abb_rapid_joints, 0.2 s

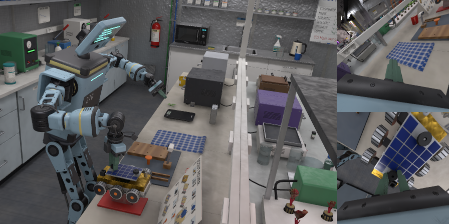R joints 92 77 -77 90 88 -96 -35, 422 -537 185, -3 -1 -100, 73 -68 -1, 25. L joints 105 96 -112 115 164 -18 49, 447 385 212, 73 -61 -31, -63 -43 -64, 0. Torso joints 501. Base. Camera 843 -1728 953, -16 92 -37, 98 20 9
T_ROB_R: MoveAbsJ [92.1,77.0,-76.5,89.7,87.5,-95.9,-34.9], vmax, fine, tool0;
T_ROB_R: g_MoveTo 24.9;
T_ROB_L: MoveAbsJ [105.0,96.3,-112.3,115.3,164.3,-18.5,48.6], vmax, fine, tool0;
T_ROB_L: g_MoveTo 0.0;
Set_torso [500.6];
Set_base [0.0,0.0,0.0];

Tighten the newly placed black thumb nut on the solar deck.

T_ROB_R: MoveAbsJ [94.4,77.1,-79.2,90.3,88.0,-94.9,-5.9], vmax, fine, tool0;
T_ROB_R: g_MoveTo 18.9;
T_ROB_L: MoveAbsJ [105.1,96.3,-112.6,115.0,164.6,-18.6,48.3], vmax, fine, tool0;
T_ROB_L: g_MoveTo 0.1;
